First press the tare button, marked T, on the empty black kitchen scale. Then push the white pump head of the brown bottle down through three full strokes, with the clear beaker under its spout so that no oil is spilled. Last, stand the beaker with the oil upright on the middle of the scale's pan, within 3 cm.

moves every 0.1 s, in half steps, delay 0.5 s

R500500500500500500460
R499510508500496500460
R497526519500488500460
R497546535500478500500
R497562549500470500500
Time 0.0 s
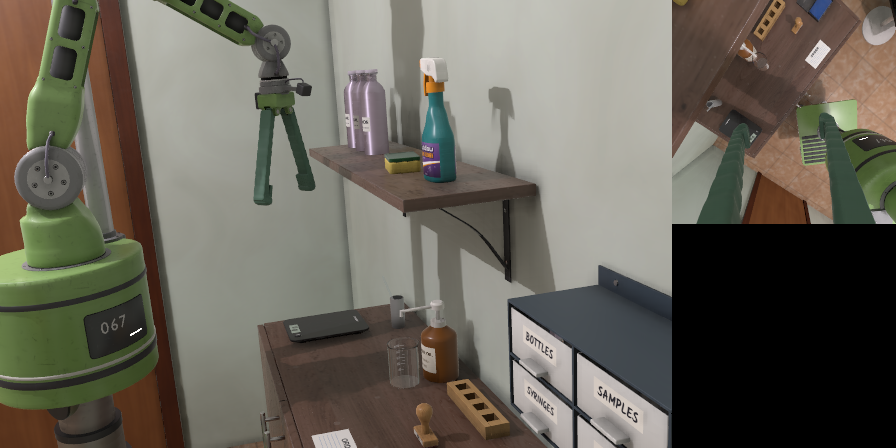C513 R466570624500600500446500416140e383443601

R495574557502464500460
R493578560502462500460
R495576559502464498460
R495576559502464498460
R493578560502462500460
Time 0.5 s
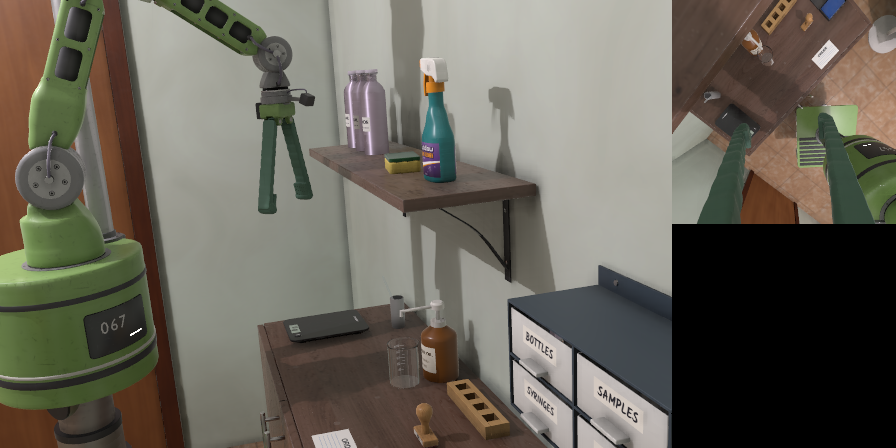C513 R465581633499600499463499407124e388445605

R493578560502462500460
R495578559504464499460
R495580561504464499460
R495580561502464500460
R493580562502464498460
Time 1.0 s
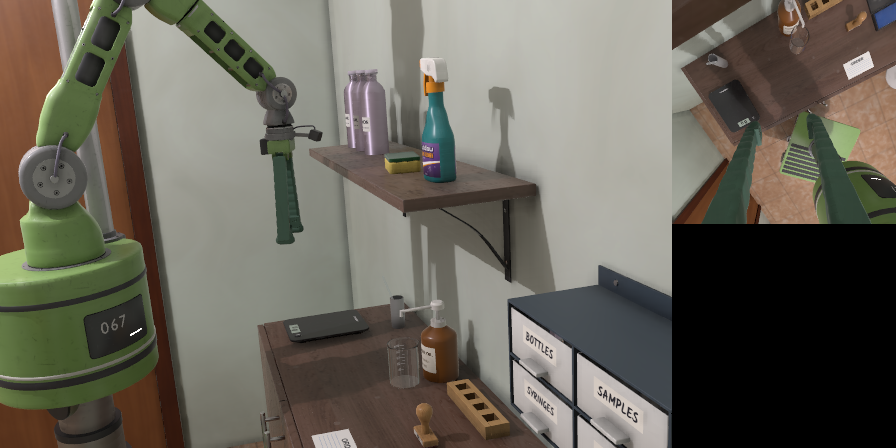C513 R464603649499600499498499400080e400453617

R494580564502464498460
R494582564504464499461
R496584563504462499500
R495582561502462500500
R494570556502470498500
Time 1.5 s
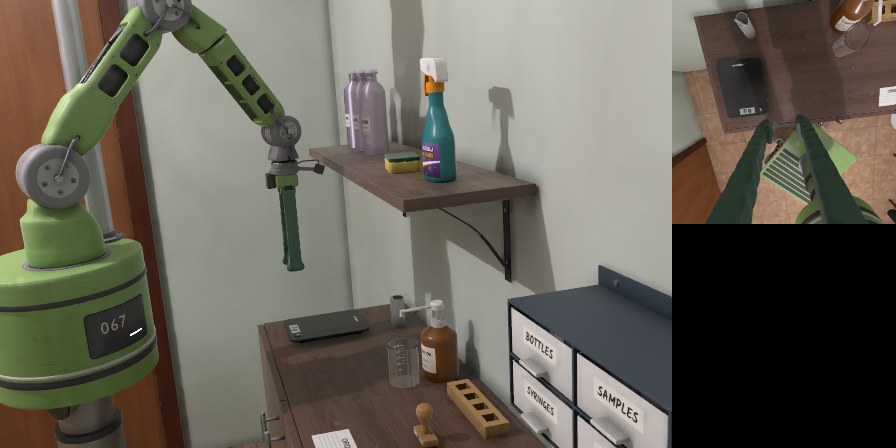C513 R462626666500600499533499406035e412466632

R494554541504478497500
R498532525504486499500
R499510508502494500500
R500500502
hold
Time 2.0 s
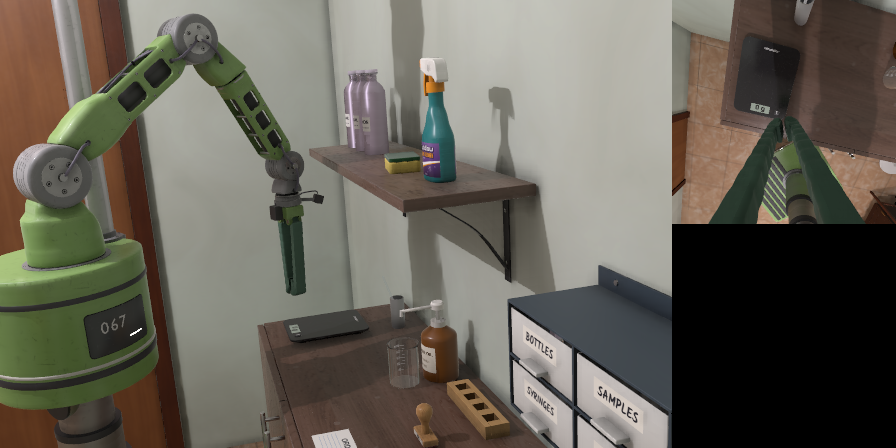C513 R461645681499600498560499420000e419483648

hold
R498514498
R495534497
R493560495
R491582493
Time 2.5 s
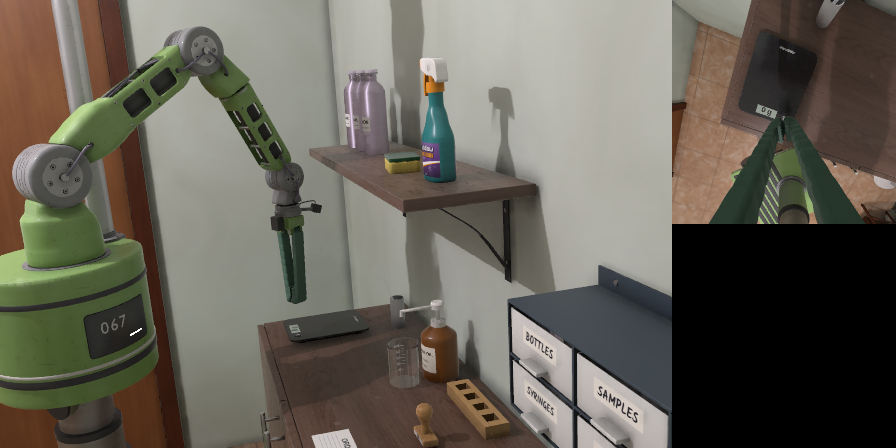C513 R460650685500600500565500424000e420487650

R491580495
R496562499
R500544500
R500534500
R500520500
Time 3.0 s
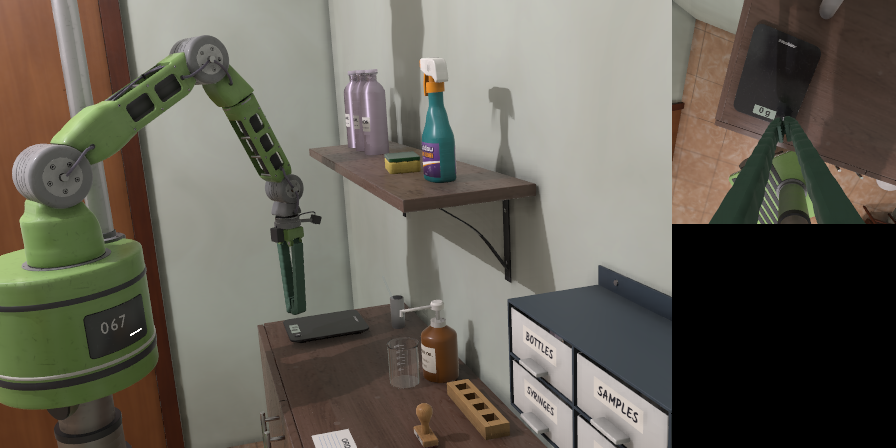C513 R459662684500600499565500424000e423495653

R500508500
hold
hold
R500486498
R503460495502500498500
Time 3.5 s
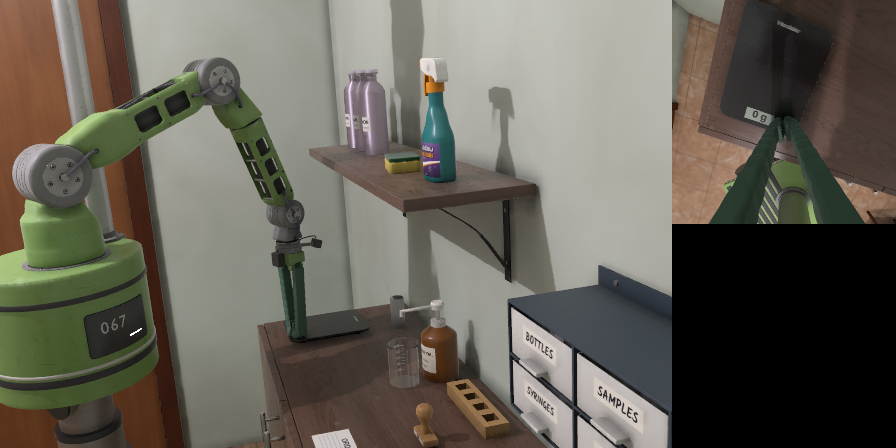C513 R459673683500600500565500424000e426504656

R520432483507504491500
R538418470514510486500
R554430457517514479500
R561448450518516475500
R563458450518516473500
R565458447518516471500
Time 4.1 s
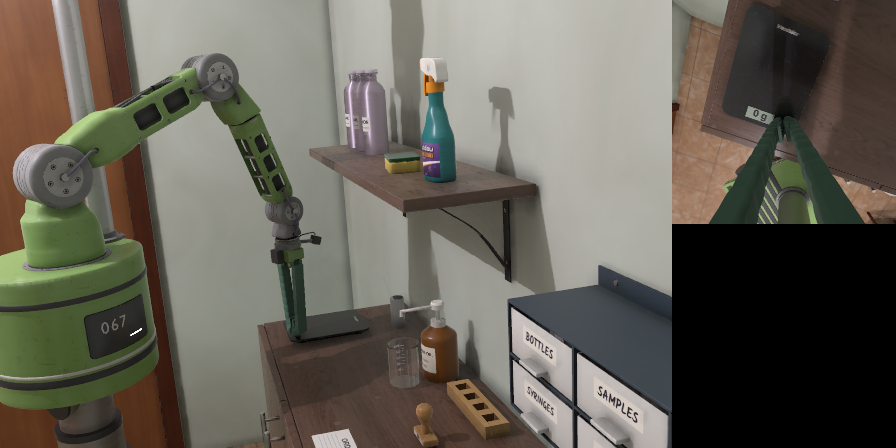C513 R460665682504600502564500423000e424496652

R566458445518514471500
R570456441516516471500
R570456441513516470500
R572456440513516468500
R575458438513518468500
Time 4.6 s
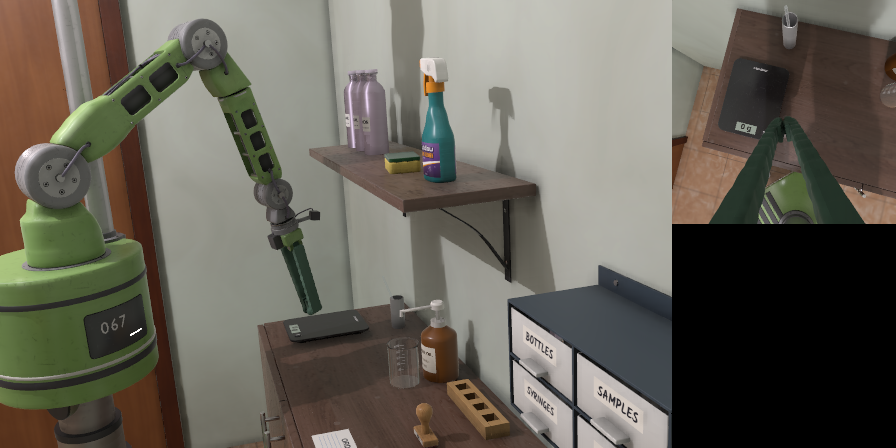C513 R475651671526595516553500415000e424481637

R579458435512518470500
R579458433510518470500
R579460433508518472500
R579464433506516475500
R581466433506516475500
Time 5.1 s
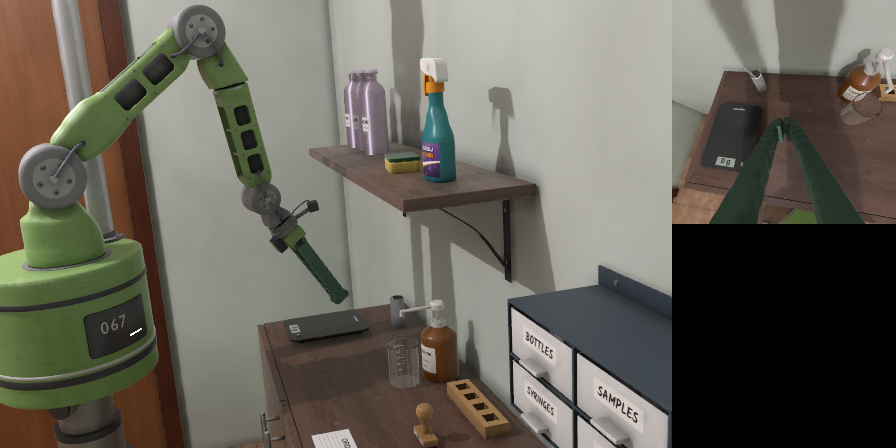C513 R494638654554581524541501409000e429478624

R580468431505516477500
R577468433503514479500
R560476446501512484500
R544484461502508488500
R523492480501506494500
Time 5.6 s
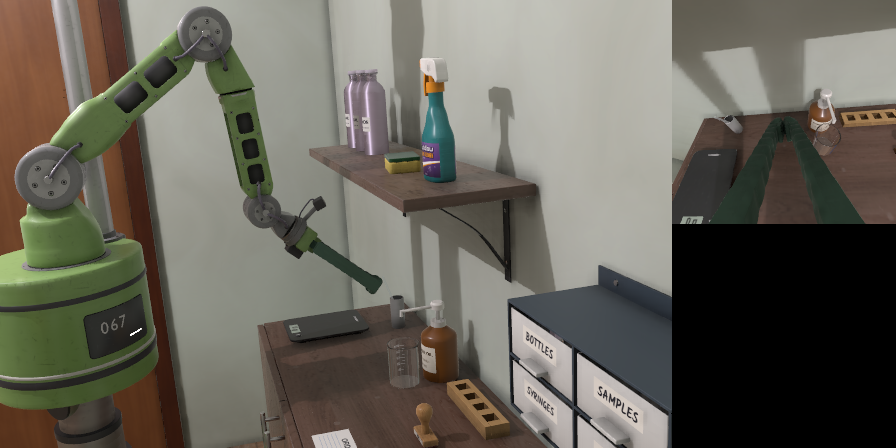C513 R516628635575563520526500403000e435482612

hold
hold
hold
hold
hold
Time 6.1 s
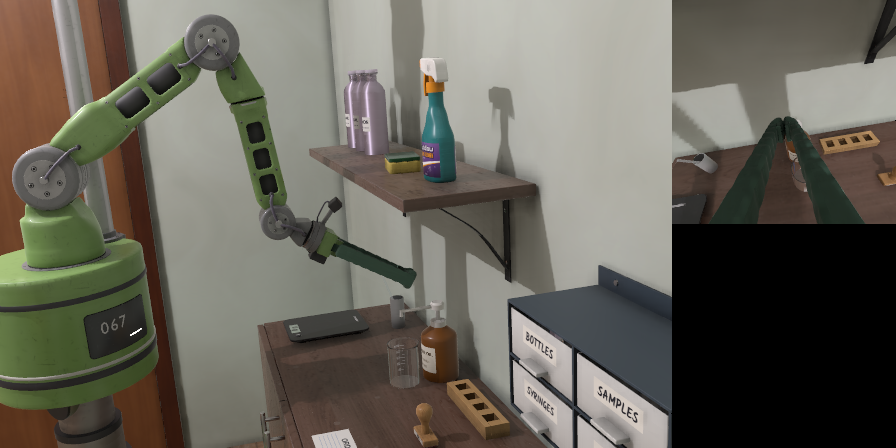C513 R533621620585550514516500401000e439486606

R518504497
R537508492500502500500
R558516485
R566522484500504500500
R551532488
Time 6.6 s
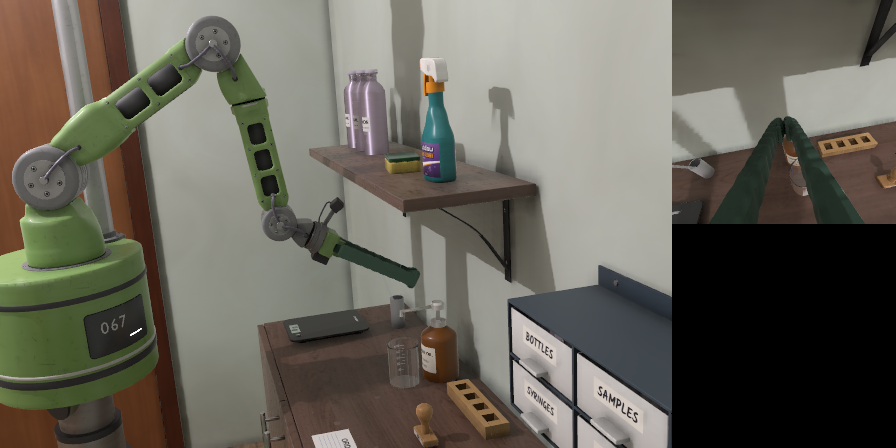C513 R533621620586550513515500401000e439486606

R527538494
R510538496
R502534498
R498534500
R498534500
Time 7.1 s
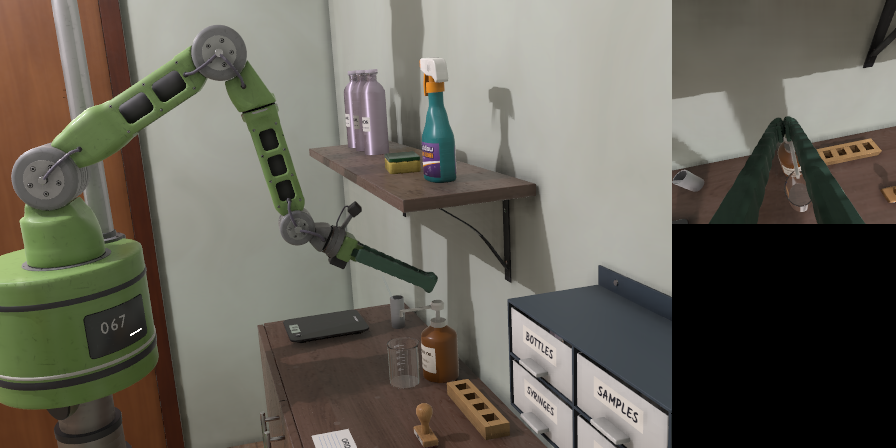C513 R546626617586550511513500401000e444494604

R498528500
hold
hold
hold
R498522500
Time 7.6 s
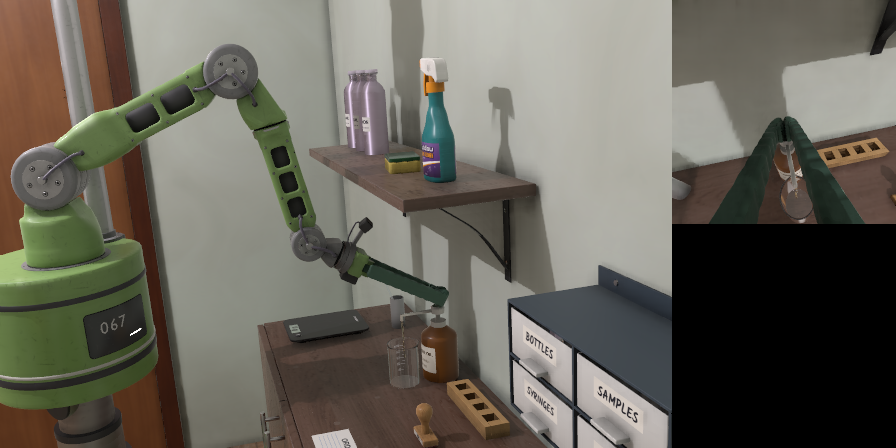C513 R548633617587549511513500401000e448501604

R498508500
R498492500
R500474500
R500472500
R500496500
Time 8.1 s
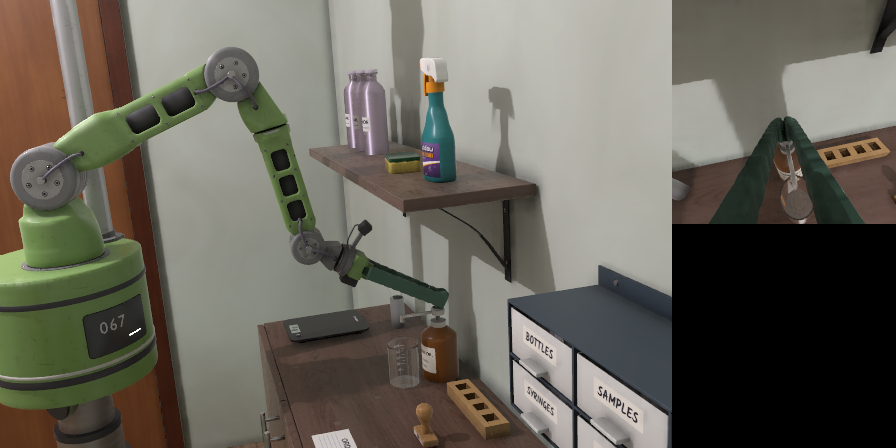C513 R548633617587549511513500401000e448501604

R498526500
R498540500
R498540500
R498530500
R498524500
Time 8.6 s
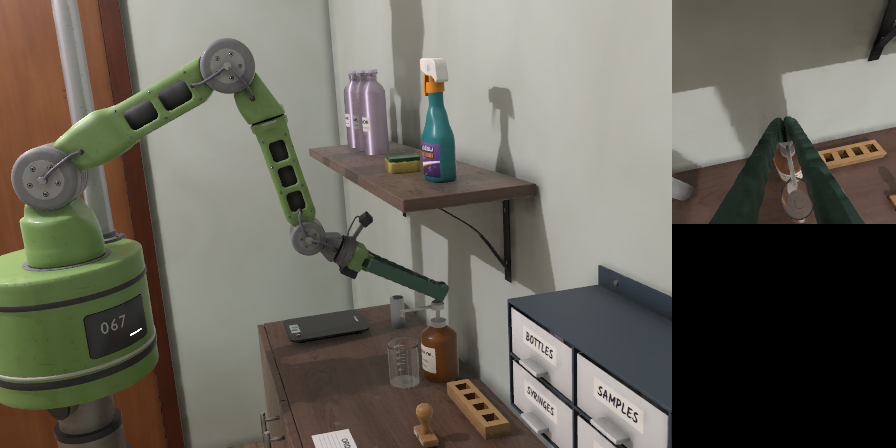C513 R548629617586550511513500401000e445497604

R498508500
R500492500
R500474500
R500472500
R500496500
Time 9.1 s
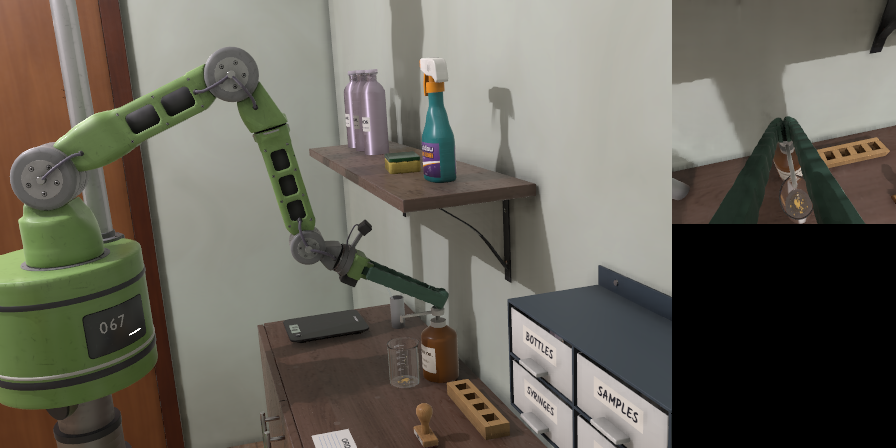C513 R548633617587549511513500401000e448501604

R500524500
R500538500
R498540500
R498530500
R498526500
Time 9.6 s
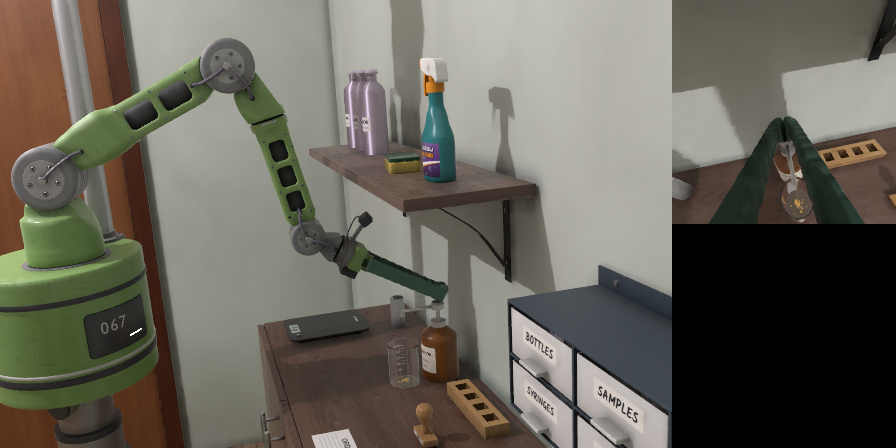C513 R548629617586550511513500401000e445497604

hold
hold
hold
hold
R500504500
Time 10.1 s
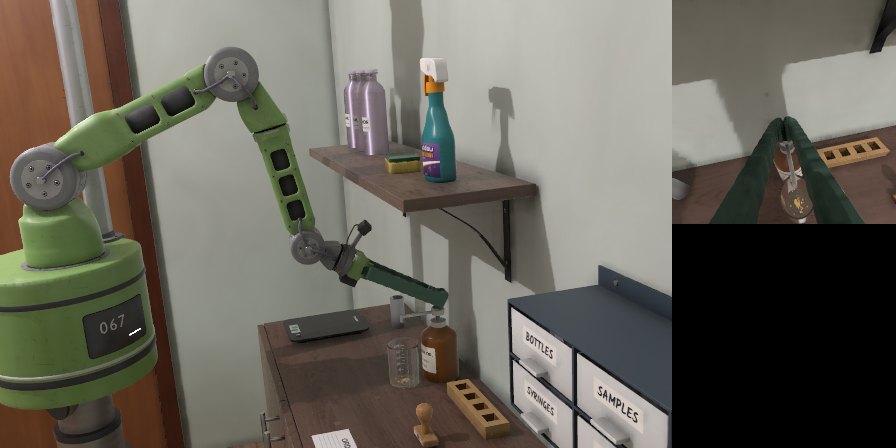C513 R548633617587549511513500401000e448501604

R498482500
R486460498
R467456495500500500540
R442470489500502500540
R417492485500502500540
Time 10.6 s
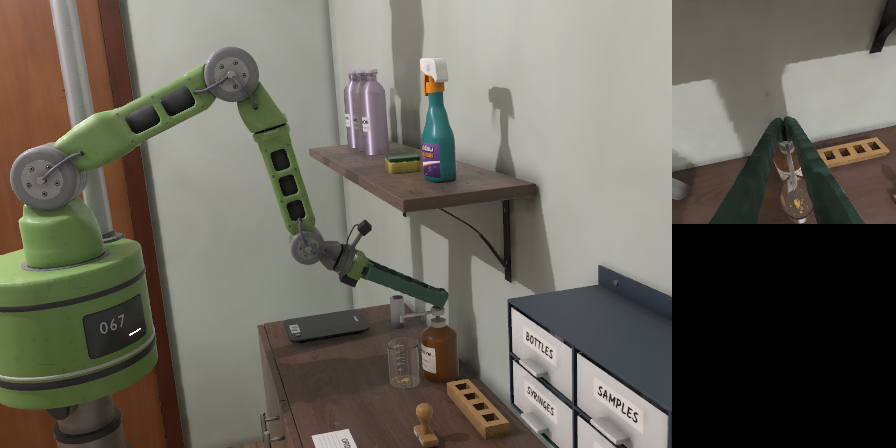C513 R548633617586549511513500401000e447500604

R406506482500500500540
R406516482500500500540
R415534485500502500540
R427554487500502498540
R448572492500500498540
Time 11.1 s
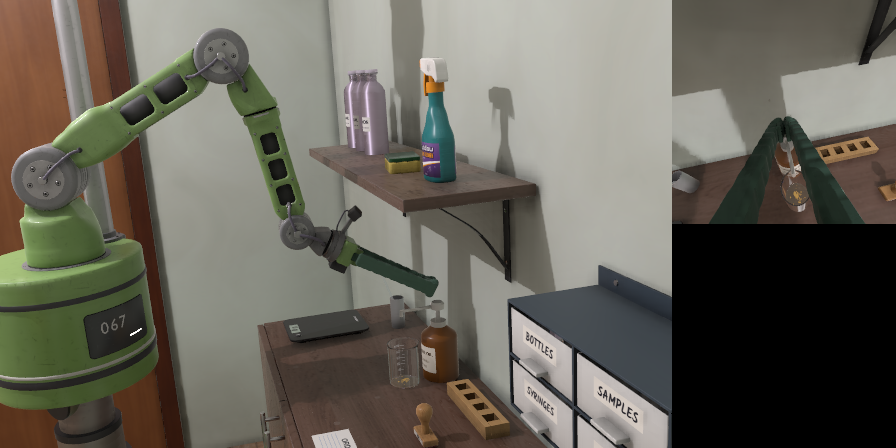C513 R535625615586550510512500401000e442490604

R465580493500500500540
R479570495500500500540
R488554498500500500540
R494532499500500500540
R498510500500500500538
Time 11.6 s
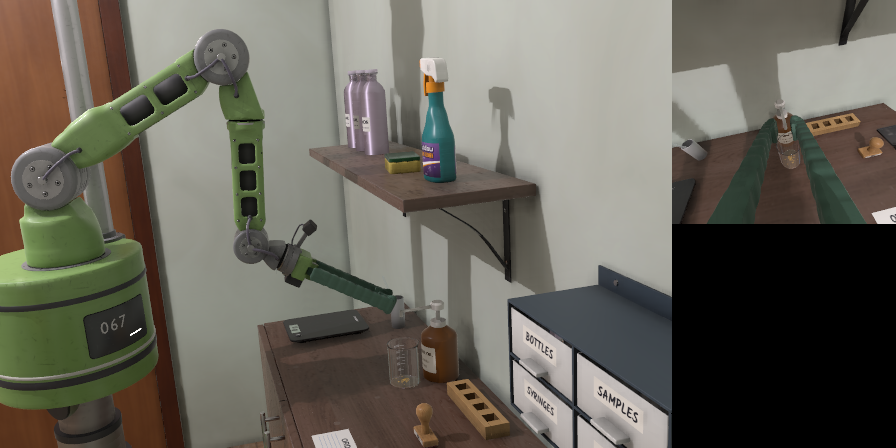C513 R513637611586550510511500401040e447499603

hold
hold
hold
R514516502
R529534504
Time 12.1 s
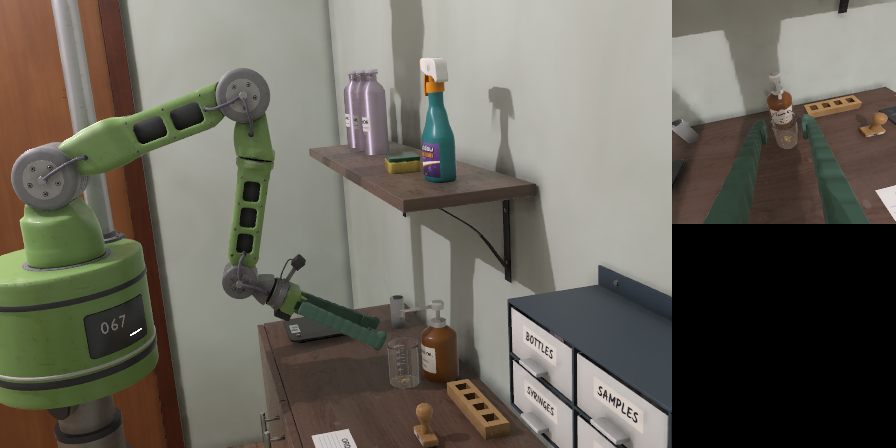C513 R510649610586549510511500401085e452512604

R541548506
R549556504
R547554505
R541548504500500502485
R531536503
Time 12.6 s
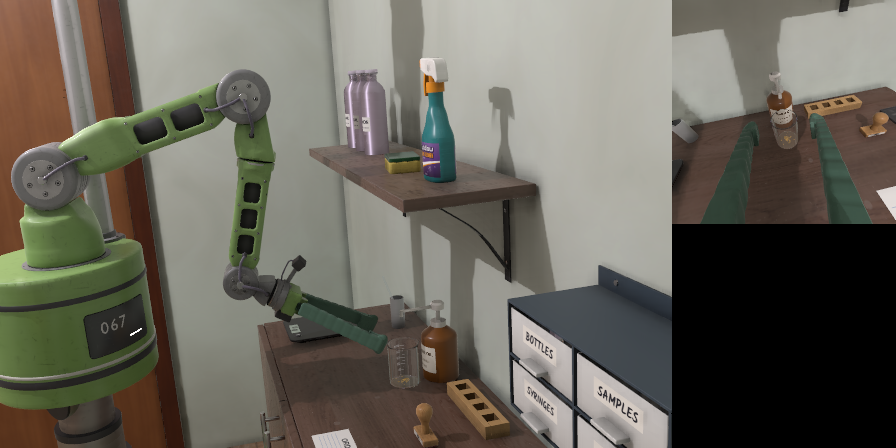C513 R513652611586550510511500401105e453515604

R521524503
R510512502
hold
hold
R500500500500500500460
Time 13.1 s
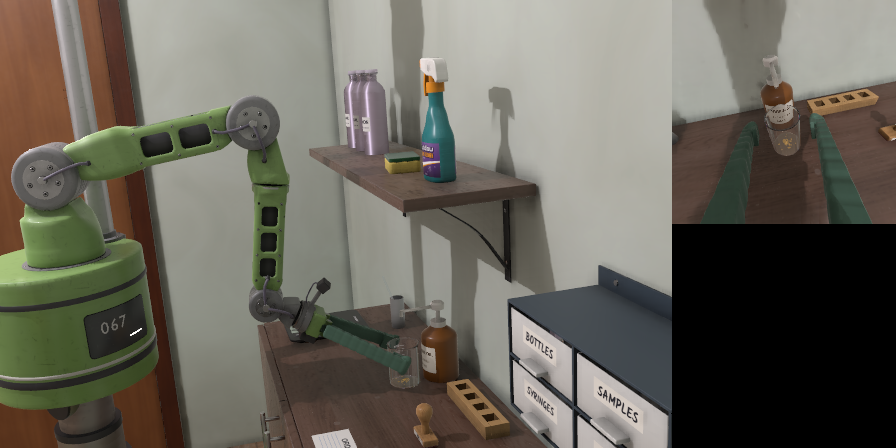C513 R525666612586550510511500401105e455528604

hold
hold
hold
hold
hold
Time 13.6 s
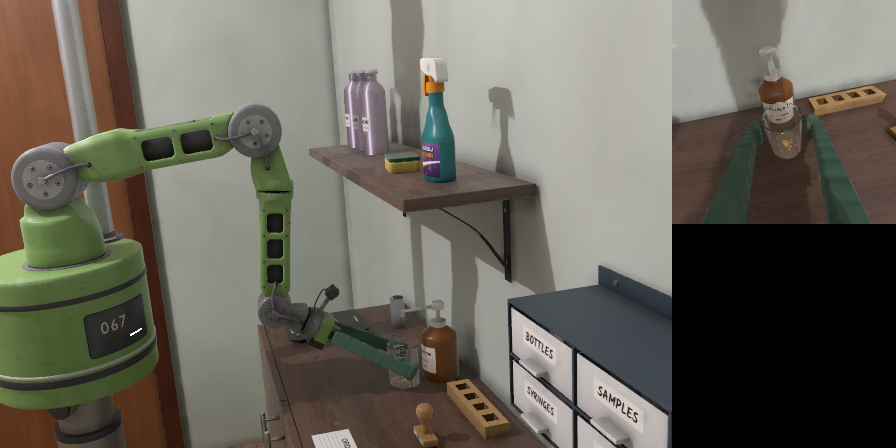C513 R527667612586550510511500401085e455529604

hold
hold
hold
hold
R498498500
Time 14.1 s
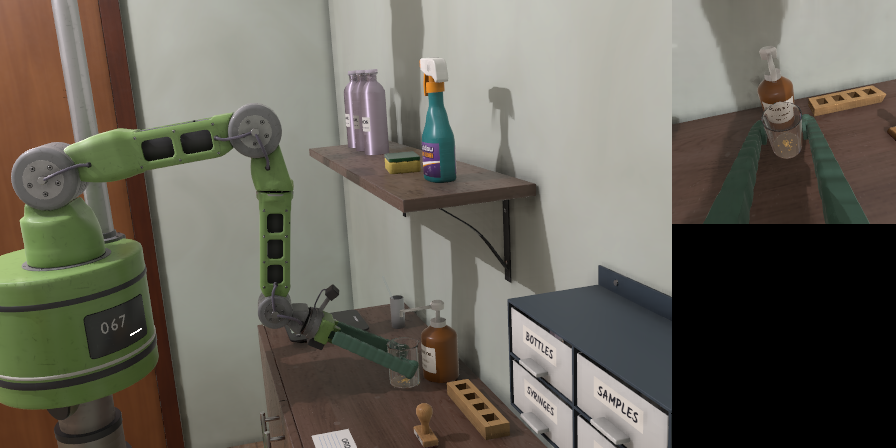C513 R527668612586550510511500401071e455530604

R494488499
R490476500
R480470503
R471468507500498500500
R457468511
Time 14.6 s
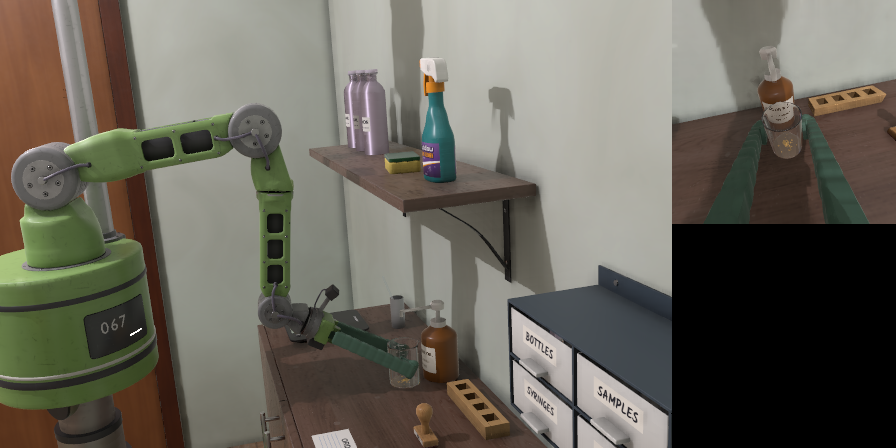C513 R526667612586550510511500401070e455529604

R447466512500496498500
R453472511
R469480507500498500500
R484492504
R496498503
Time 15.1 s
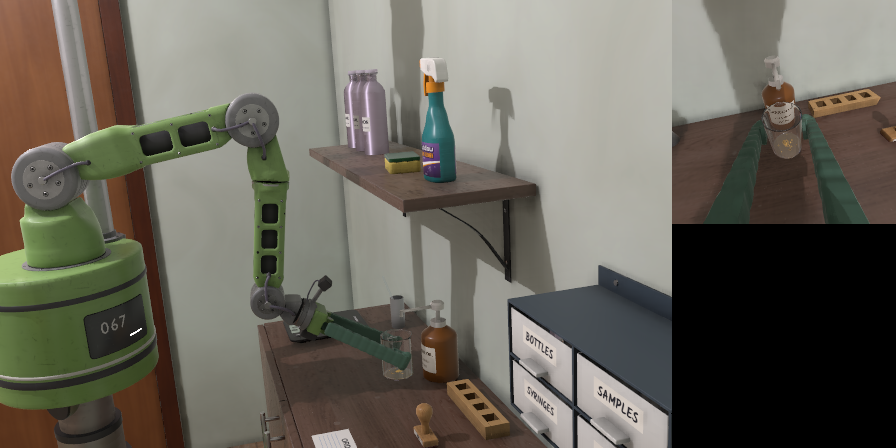C513 R519660614586550511512500401070e454521605

hold
hold
hold
hold
hold
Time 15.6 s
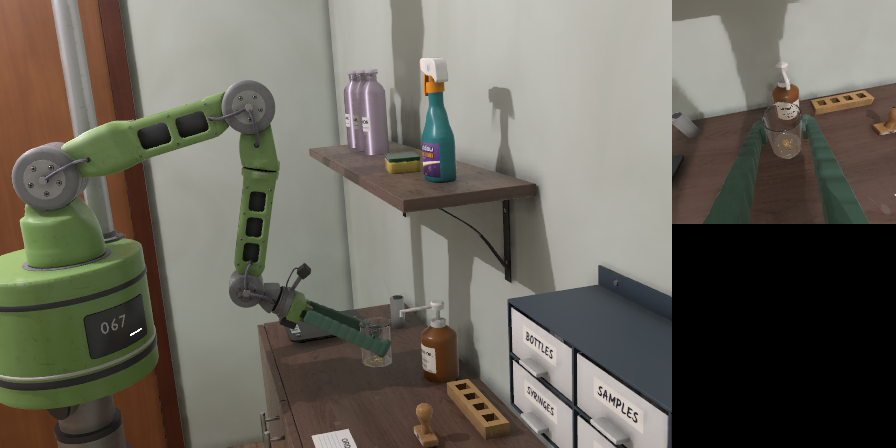C513 R512655615586550512514500401070e453518607

hold
hold
hold
hold
hold
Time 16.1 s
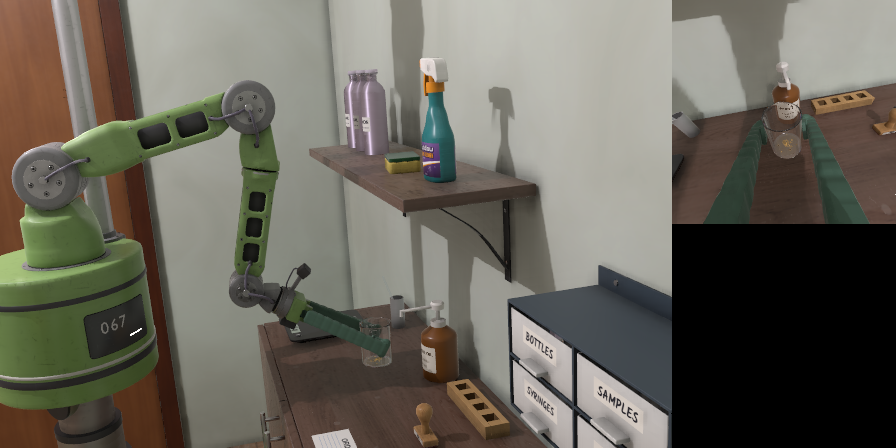C513 R512655615586550512514500401070e453518607

hold
hold
hold
hold
R493498519500496500500
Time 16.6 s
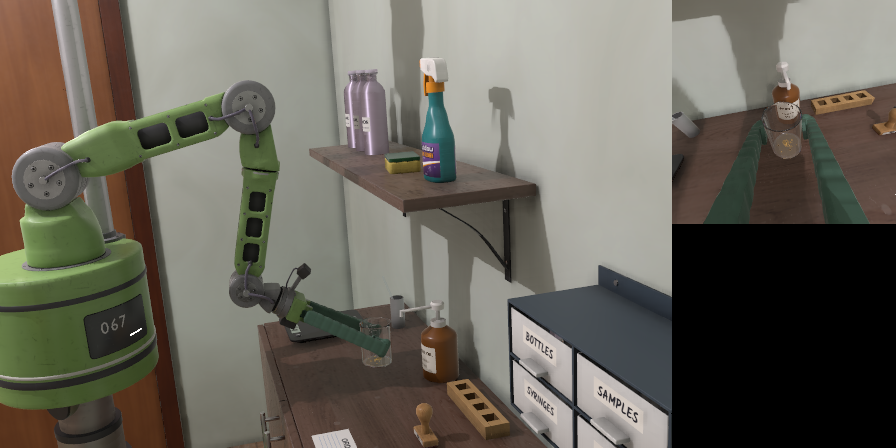C513 R512655615586550512514500401070e453518607

R484498543500492500500
R477498570500488500500
R471498589500482500500
R469498598500480500500
R469498600502480500500
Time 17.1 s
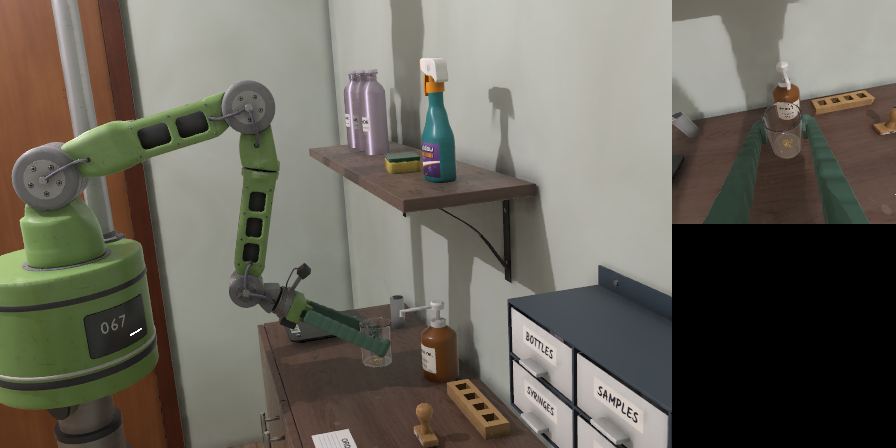C513 R511655617585550513515500401070e453518608

R469498600502480500500
R467498600500480500500
R467496600500480500500
R467496600500480500500
R469496598500480500500
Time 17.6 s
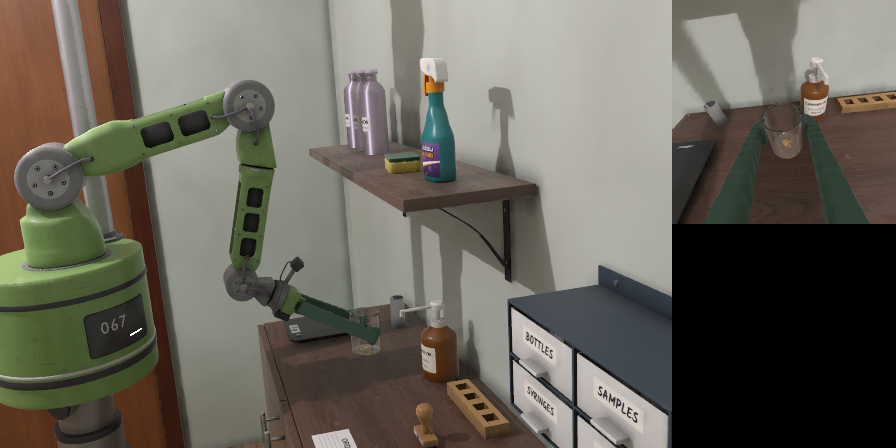C513 R504654641583550526530500404070e449517624

R469496598502480500500
R467498598502480500500
R467498598500480500500
R467498600500482502500
R466500596500482502500
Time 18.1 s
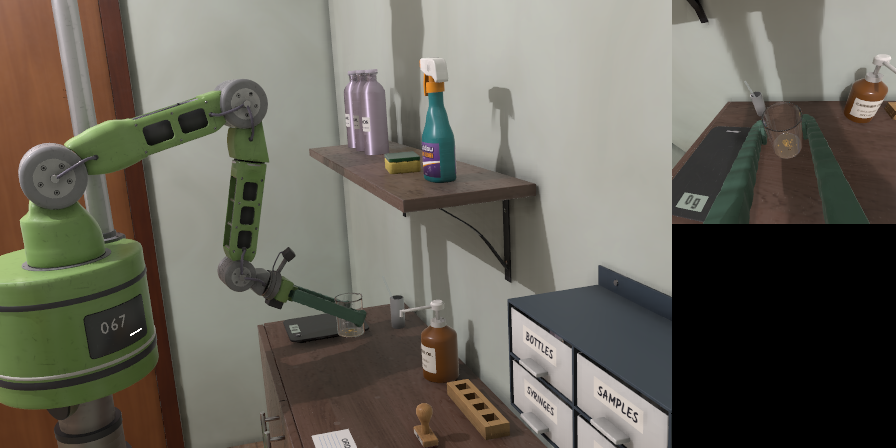C513 R496654666578550538545499411070e441517641

R472508579500484500500
R481520558500488500500
R491532532
R498538510
R498534500
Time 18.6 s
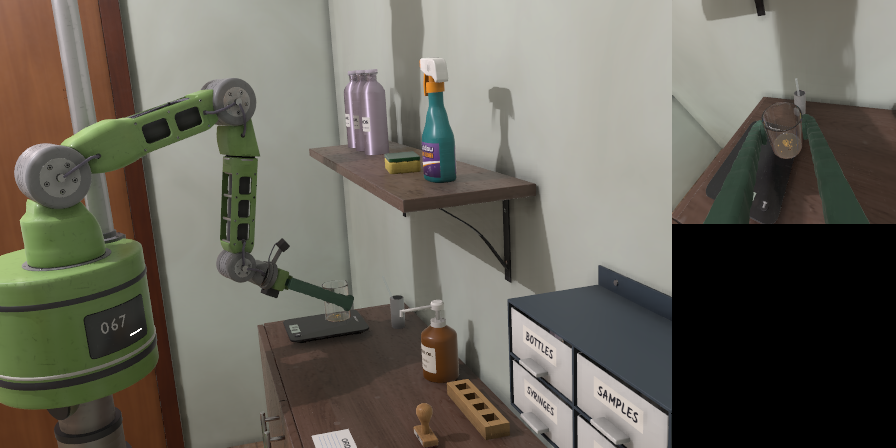C513 R486653696569550552561500420070e432516655

R500522498
R500510498
hold
R500500500
hold
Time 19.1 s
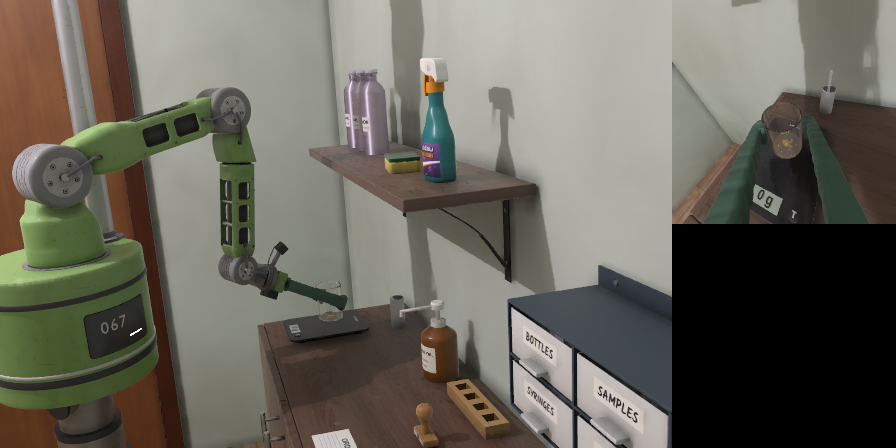C513 R483661704566550556565500424070e431524660

hold
R500500500500500500529
hold
hold
hold
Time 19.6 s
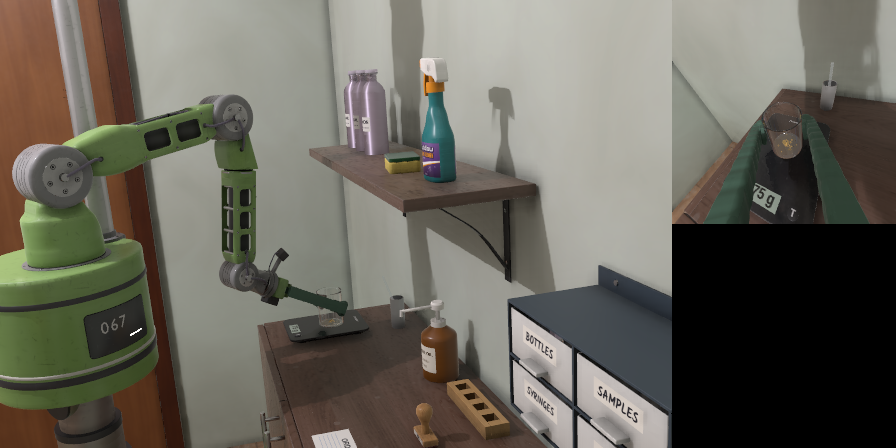C513 R483663704566550556565500424070e431525660

hold
hold
hold
hold
R498498498
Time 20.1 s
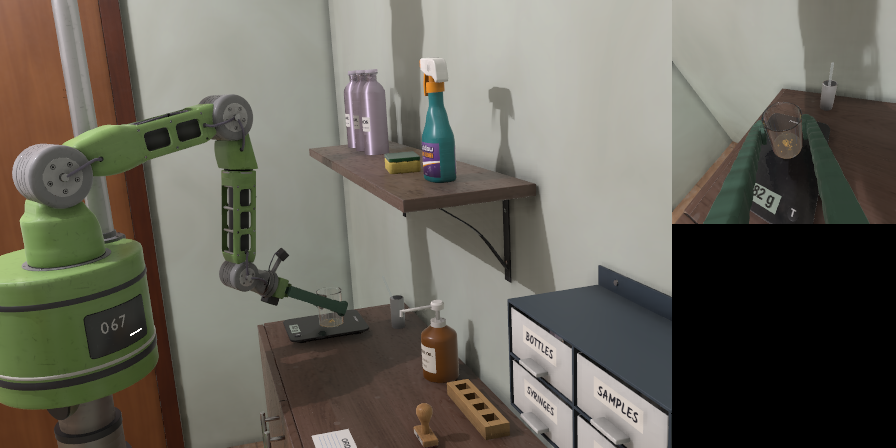C513 R483663704566550556565500424079e431525660

R488484490
R475466480
R460446466
R449432455
R444426452
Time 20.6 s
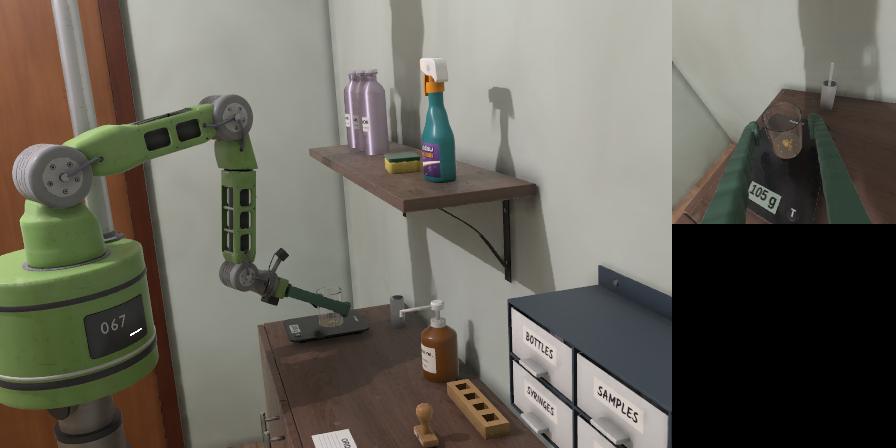C513 R483663704566550556565500424099e431525660

R444428454
R456442462
R469460472
R486480486
R495494497
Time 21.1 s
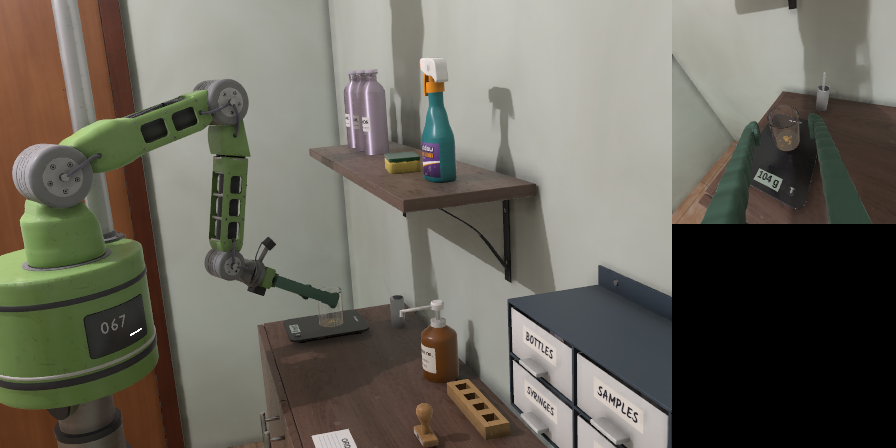C513 R473650695566551556565500424099e428510657

hold
hold
hold
hold
hold
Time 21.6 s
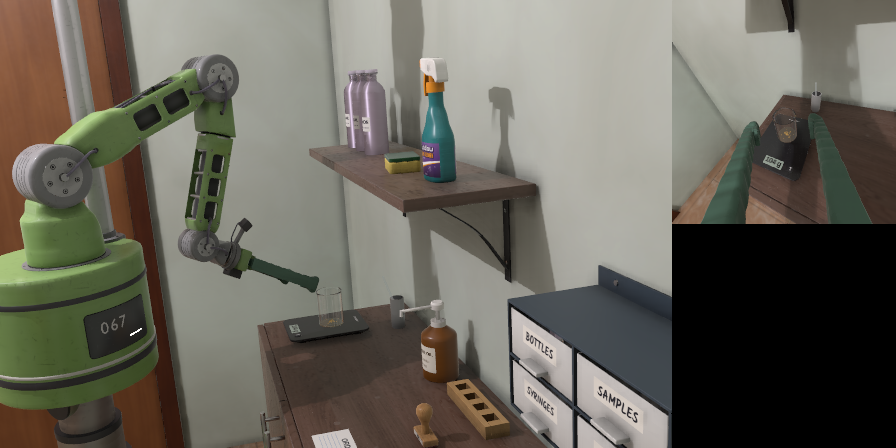C513 R464638688566550556565500424099e426502655

hold
hold
hold
hold
hold
